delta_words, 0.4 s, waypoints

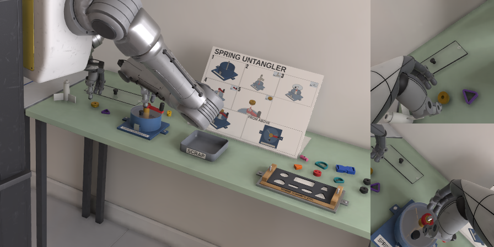R -43 830 1811, 0 100 0, 25 0 97, 34, tips 14 25 134, 25 75 135, 6 77 135, -11 43 71. L -244 875 1931, 0 100 -1, -31 -1 -95, 39, tips 14 -23 134, 25 -78 135, 6 -78 136, -11 -43 71. Base. Camera 930, 5 45 89, 99 -11 0

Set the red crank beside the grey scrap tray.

R down 8 near 1 tipaway 0 close 11t501505500i500492500m500494500r500500500 L right 0 tipaway 0 open 1t500499500i500500500m500500500r500500499 B500500500
